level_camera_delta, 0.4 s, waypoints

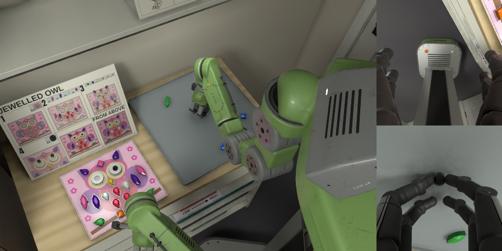R 113 1193 842, 0 100 0, -58 0 -81, 14, tips 18 -14 147, 18 16 147, -18 13 146, -18 -12 145. L -67 1089 287, 0 100 0, 11 0 99, 126, tips 18 74 147, 18 -74 147, -18 -74 147, -18 74 147. Base. Camera 1224, 4 84 54, 100 -5 0

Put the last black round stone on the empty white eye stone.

R460474470500498500486t500503499i500496498m500500500r500500500 L500500500500500500500 B500500500
